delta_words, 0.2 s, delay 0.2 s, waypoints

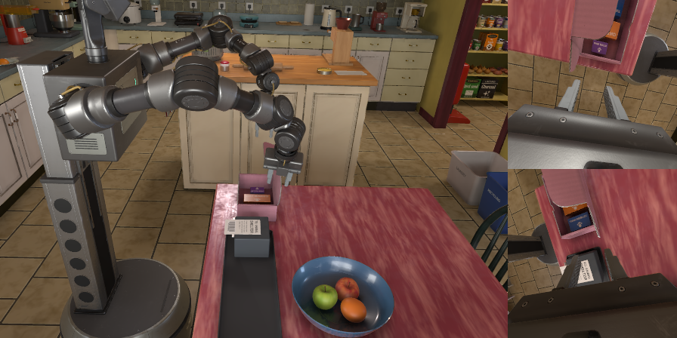R 94 610 1036, -8 93 37, 99 11 -7, 44. L 58 615 1409, -3 97 -22, -100 -3 1, 44. Base. Camera 832, 1 48 88, 100 -3 0

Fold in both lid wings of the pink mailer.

R right 10 down 10 away 26 tipnear 10 ccw 4 tipright 4 L right 46 down 6 near 5 tipaway 2 B500500500
